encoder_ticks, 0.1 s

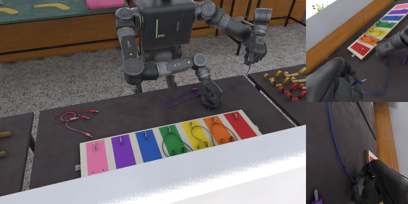R joints 77 7 -87 99 23 -82 30, 515 79 3, 41 -35 -84, 64 77 -1, 0, tips 17 34 106, 19 55 108, 7 44 65, -10 40 58, -21 40 53. L joints 40 56 0 124 76 -96 22, 428 285 154, -6 -17 -98, -94 34 0, 1, tips 18 -34 107, 19 -55 108, 6 -45 63, -10 -42 56, -22 -42 51. Torso joints 191. Base. Camera 1251 -389 748, -74 19 -65, 26 96 -1
2924,2133,1063,3173,2305,1117,2393,0,17,34,106,19,55,108,7,44,65,-10,40,58,-21,40,53,2500,2680,2045,3463,2918,955,2300,1,18,-34,107,19,-55,108,6,-45,63,-10,-42,56,-22,-42,51,191,0,0,2048

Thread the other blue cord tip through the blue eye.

2925,2133,1063,3173,2305,1117,2392,0,18,41,103,20,49,105,7,44,63,-10,41,57,-21,41,51,2497,2691,2047,3469,2917,954,2275,1,19,-41,104,20,-49,105,6,-45,63,-10,-42,56,-21,-42,51,191,0,0,2048
